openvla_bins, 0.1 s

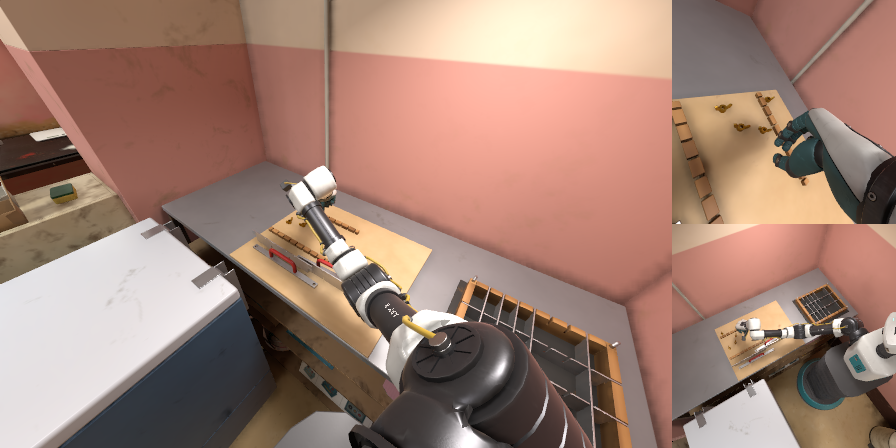R -57 -39 855, -2 74 68, 3 -68 74, 9, tips 15 35 125, 24 59 126, 7 59 125, -10 40 66, -21 39 59. Base. Head -45 38. Camera 630, 2 -77 -64

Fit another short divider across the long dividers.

124 130 126 128 116 118 25 128 128 128 128 128 128 128 128 128 128 128 128 128 128 128 128 128 128 128 128
